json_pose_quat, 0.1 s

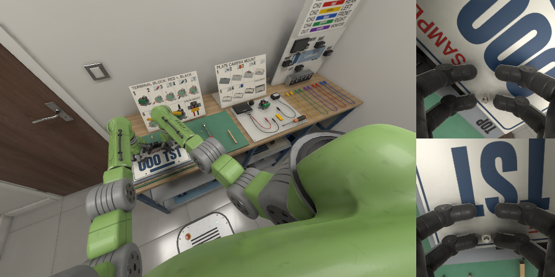R 567 -8 55, -9 1 -100, 8 100 0, 17, tips 18 -16 131, 18 17 130, -18 16 130, -18 -16 130. L 573 155 55, -5 -6 -100, -77 64 0, 17, tips 18 16 131, 18 -16 131, -18 -17 131, -18 16 131. Base. Camera 101 -27 759, 52 -22 -82, -39 -92 0
{"right": {"position": [0.567, -0.008, 0.055], "rotation": [0.047, -0.040, -0.998, -0.003], "gripper": 0.017, "thumb": [0.018, -0.016, 0.131], "index": [0.018, 0.017, 0.130], "middle": [-0.018, 0.016, 0.130], "ring": [-0.018, -0.016, 0.130]}, "left": {"position": [0.573, 0.155, 0.055], "rotation": [0.038, 0.426, -0.904, 0.018], "gripper": 0.017, "thumb": [0.018, 0.016, 0.131], "index": [0.018, -0.016, 0.131], "middle": [-0.018, -0.017, 0.131], "ring": [-0.018, 0.016, 0.131]}, "base": [0.000, 0.000, 0.000]}

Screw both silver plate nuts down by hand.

{"right": {"position": [0.566, -0.014, 0.053], "rotation": [0.047, 0.116, -0.992, 0.005], "gripper": 0.008, "thumb": [0.018, -0.010, 0.130], "index": [0.018, 0.012, 0.130], "middle": [-0.018, 0.011, 0.130], "ring": [-0.018, -0.011, 0.130]}, "left": {"position": [0.578, 0.151, 0.053], "rotation": [0.035, 0.562, -0.826, 0.023], "gripper": 0.008, "thumb": [0.018, 0.011, 0.131], "index": [0.018, -0.011, 0.131], "middle": [-0.018, -0.012, 0.131], "ring": [-0.018, 0.011, 0.131]}}
